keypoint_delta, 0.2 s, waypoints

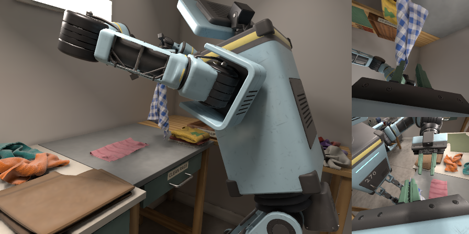R -65 -30 1085, -1 52 -85, -100 1 1, 3. L -120 13 1025, 32 46 83, -93 0 36, 30. Base. Camera 1192, 1 19 98, 100 -7 0

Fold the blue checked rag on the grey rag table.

R500498500505501500496501500 L507486513500496503500496504 B500500500
